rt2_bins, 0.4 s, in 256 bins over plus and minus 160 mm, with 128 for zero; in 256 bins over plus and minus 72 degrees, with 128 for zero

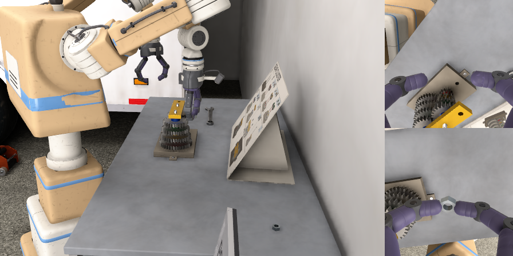R 308 -277 162, 0 -1 -100, -73 -69 0, 13, tips 0 -16 130, 0 13 130. L 362 94 180, 0 -1 -100, 99 17 -1, 48, tips 0 33 130, 0 -32 131. Base. Camera -274 -1220 562, 49 79 -36, 85 -52 1

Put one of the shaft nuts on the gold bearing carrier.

0 129 167 139 128 129 169 255 128 128 128 128 128 128 128 128 128 128 128 128 158 128 128 128 128 128 128 128 128 128
